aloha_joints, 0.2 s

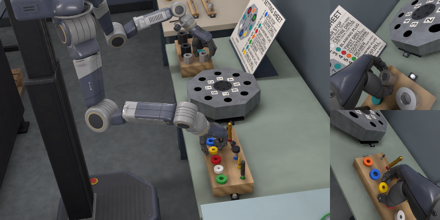R joints 58 20 -32 80 42 -76 -59, 475 -346 840, 0 0 -100, 86 51 0, 36, tips 15 21 124, 24 73 125, 6 72 125, -10 40 66, -21 39 60. L joints 44 26 -35 79 35 -69 -36, 543 277 867, 0 0 -100, -91 42 0, 47, tips 15 -16 124, 23 -78 125, 6 -78 125, -10 -40 66, -21 -39 60. Torso joints 662. Base. Camera 302 -1462 1820, 2 81 -58, 99 -8 -9
[0.767, 0.446, -0.615, 1.376, 0.619, -1.204, -0.623, 0.49, 0.015, -0.016, 0.124, 0.023, -0.078, 0.125, 0.006, -0.078, 0.125, -0.010, -0.040, 0.066, -0.021, -0.039, 0.060, 1.018, 0.344, -0.567, 1.393, 0.726, -1.328, -1.024, 0.37, 0.015, 0.021, 0.124, 0.024, 0.073, 0.125, 0.006, 0.072, 0.125, -0.010, 0.040, 0.066, -0.021, 0.039, 0.060, 0.662, 0.000, 0.000, 0.000]

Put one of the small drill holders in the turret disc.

[0.767, 0.447, -0.615, 1.374, 0.619, -1.203, -0.624, 0.47, 0.015, -0.018, 0.124, 0.023, -0.076, 0.125, 0.006, -0.076, 0.125, -0.010, -0.040, 0.066, -0.021, -0.039, 0.060, 1.016, 0.347, -0.567, 1.391, 0.726, -1.326, -1.022, 0.38, 0.015, 0.021, 0.124, 0.024, 0.073, 0.126, 0.006, 0.072, 0.125, -0.010, 0.041, 0.066, -0.021, 0.039, 0.059, 0.662, 0.000, 0.000, 0.000]
